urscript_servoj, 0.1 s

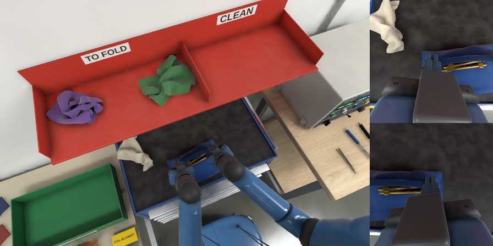R joints -29 -5 109 -22 -65 12, 518 -56 60, 70 0 -72, 24 -94 23, 3. L joints -21 -11 115 -16 -63 11, 505 113 65, 70 0 -71, -14 -98 -14, 4. Torso joints 841. Base. Camera 238 157 991, 42 -14 -90, -37 -93 -2
servoj([-0.5118, -0.0826, 1.8940, -0.3800, -1.1371, 0.2089]) # right
rq_move(247) # right
servoj([-0.3626, -0.1836, 2.0036, -0.2818, -1.0934, 0.1991]) # left
rq_move(243) # left
set_torso([0.841])
set_base([0.000, 0.000, 0.0000])

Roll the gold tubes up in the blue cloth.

servoj([-0.5326, -0.1238, 1.8835, -0.4173, -1.0773, 0.2958]) # right
servoj([-0.3740, -0.2264, 1.9870, -0.3066, -1.0177, 0.2751]) # left
rq_move(244) # left
